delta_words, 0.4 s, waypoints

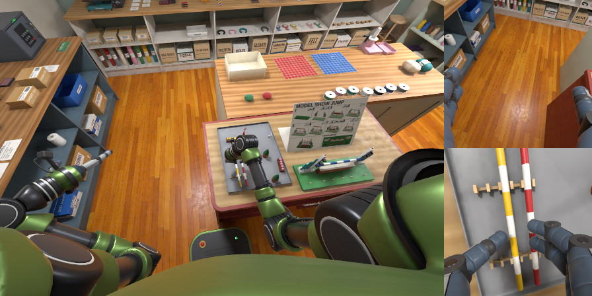R 81 825 413, 21 96 19, 97 -23 12, 24, tips 0 -21 146, 12 20 147, -12 20 147. L -455 496 252, -27 58 77, 95 0 33, 126, tips 0 75 145, 12 -74 147, -12 -74 147. Base. Camera 904, 0 86 51, 100 0 0

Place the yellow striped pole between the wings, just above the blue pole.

R down 49 close 1t500500500i500500500m500500500 L right 0 B500500500
